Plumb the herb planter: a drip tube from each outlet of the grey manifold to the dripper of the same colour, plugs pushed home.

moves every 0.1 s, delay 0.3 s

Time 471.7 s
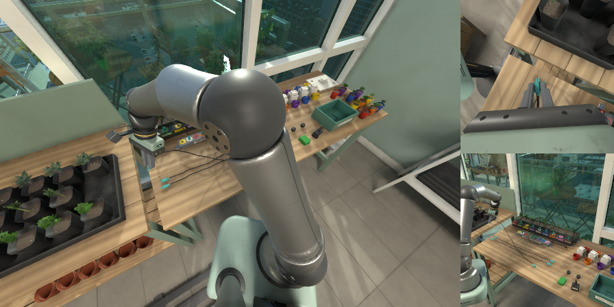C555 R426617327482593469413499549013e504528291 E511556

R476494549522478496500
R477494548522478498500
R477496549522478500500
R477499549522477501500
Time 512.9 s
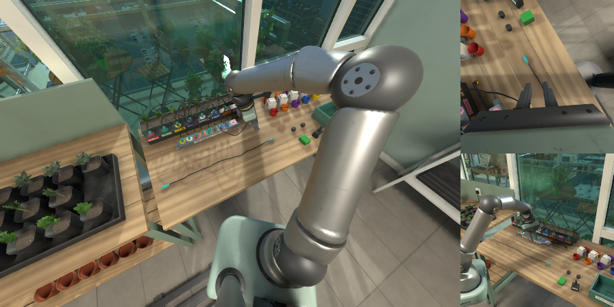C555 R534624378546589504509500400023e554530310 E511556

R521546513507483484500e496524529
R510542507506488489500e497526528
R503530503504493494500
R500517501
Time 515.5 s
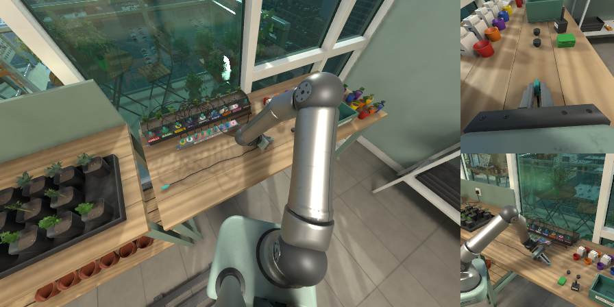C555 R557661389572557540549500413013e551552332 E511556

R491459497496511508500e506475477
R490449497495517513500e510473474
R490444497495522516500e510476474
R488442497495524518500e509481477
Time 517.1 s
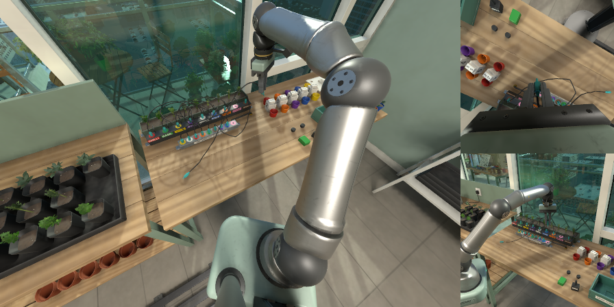C555 R533594404509599495445500416013e556540321 E511556

R473518547517521512500
R475528544518514511500
R478538540519508510500e508509506
R483549530517504509500
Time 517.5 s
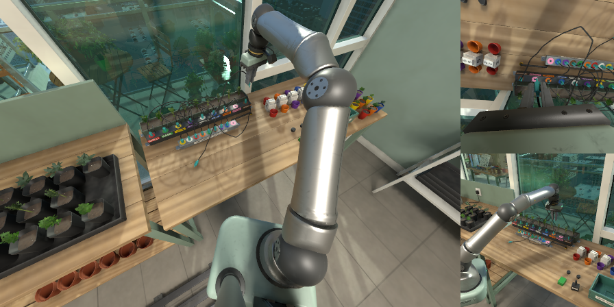C555 R521598425489598515419500442013e553548329 E511556

R489556521515501508500
R494559513511500505500
R497557508506500503500
R498549504
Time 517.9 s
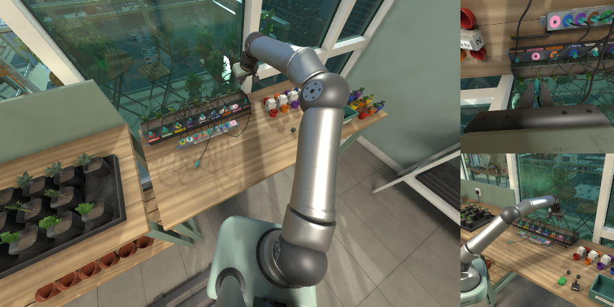C555 R512613442479588542411500455013e555552332 E511556

R500537502
R500524501
R500513501
R500505500
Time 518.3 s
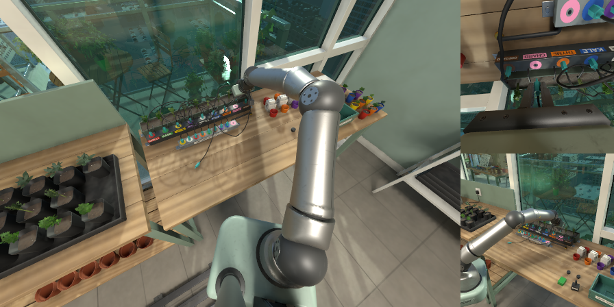C555 R510637446474582551411500455013e557559337 E511556

hold
hold
hold
hold
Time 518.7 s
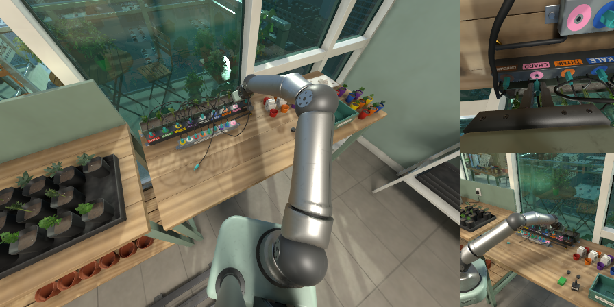C555 R510644447474582551411500455013e557562339 E511556

hold
hold
R500502501
R499505501
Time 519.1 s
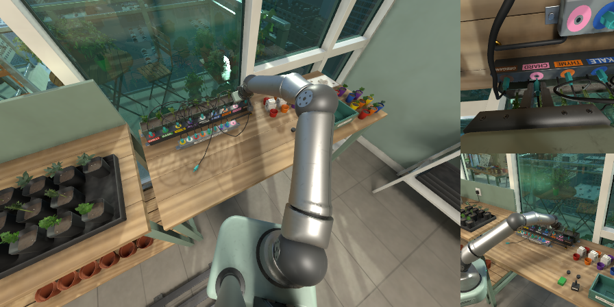C555 R510644447474582551411500455013e557562339 E511556

R499507500
R500508500
R500512499499500499500
R501517498497500498500
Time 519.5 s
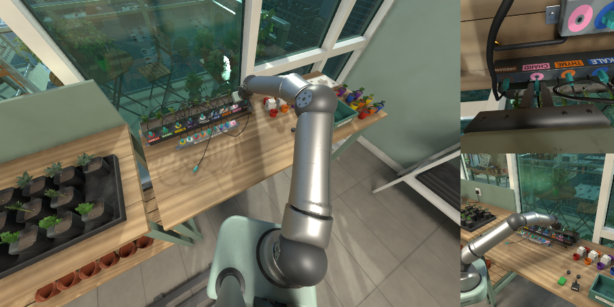C555 R510645447474582551411500455013e557563339 E511556

R501524497496500498500
R501528497495500498500
R501528497
R501523497
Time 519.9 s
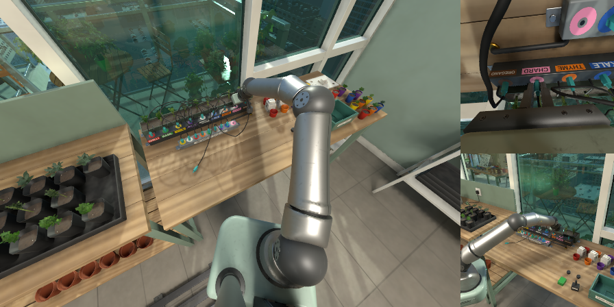C555 R510647447475582551411501455013e556564340 E511556

R501510498497500499500
R500498500500499501500
R500496500
R500495500500500500500
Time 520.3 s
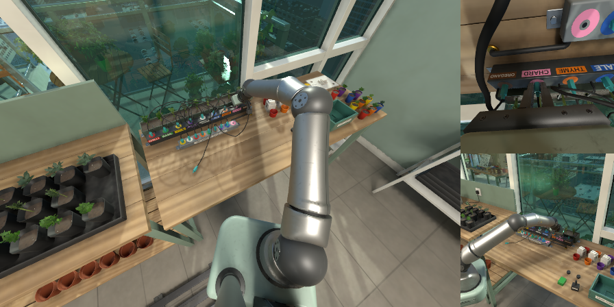C555 R510649448475582551411501455013e555565341 E511556

hold
hold
R500499500500500500500
hold
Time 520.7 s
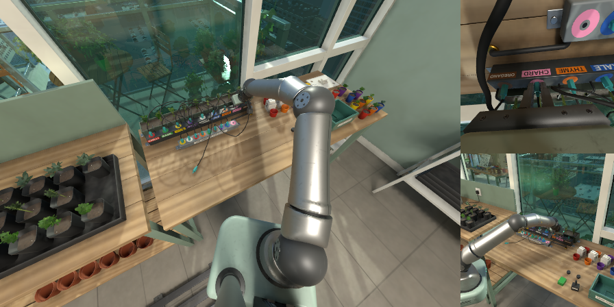C555 R510649447474582551411500454013e556564340 E511556

hold
hold
R500500500
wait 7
R500500500500500500510
hold
R500500500
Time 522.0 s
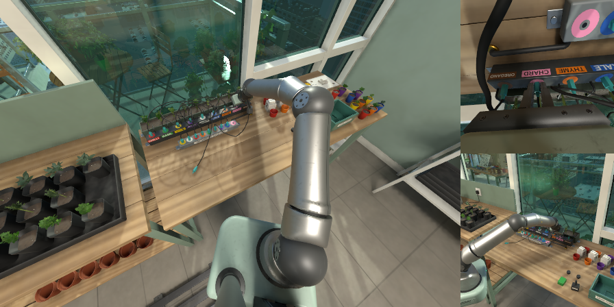C555 R510649447474582551411500454013e556565340 E511556

R500493499
R501484498
R502470495498502499500
R503459493495504498500
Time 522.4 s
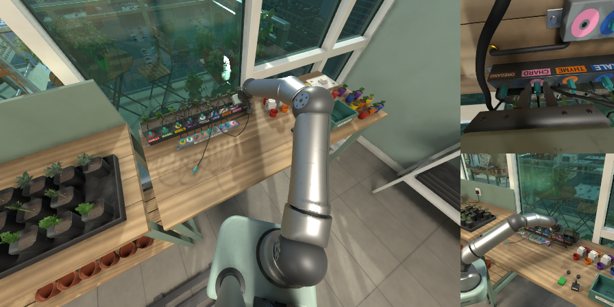C555 R510649447474582551411500454023e556565340 E511556

R501450488490506496500
R499448482486509494500
R492453472484510493500
R486461462482511493500
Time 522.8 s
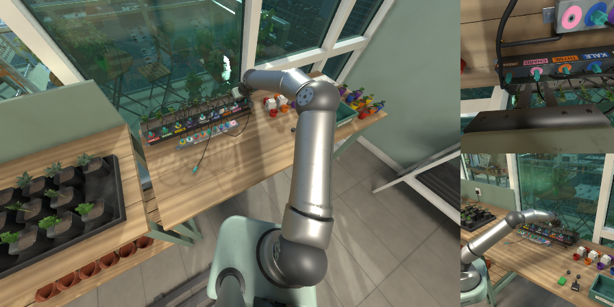C555 R511636445477584549410500457023e555558336 E511556

R479476453481511494500
R473490447481511495500
R470499443480511495500e482493494
R469505442480511496500
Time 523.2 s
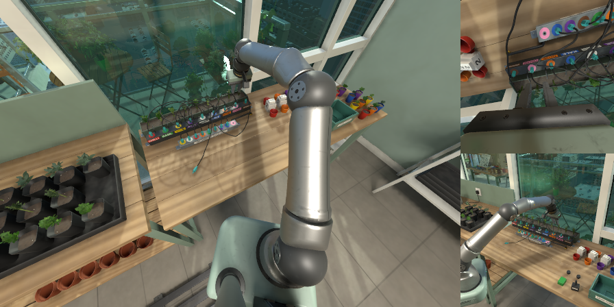C555 R507615433491595530404500471023e545550332 E511556

R468508442480512497500
R467508442479512498500
R467508442479511499500
R468508442479511500500
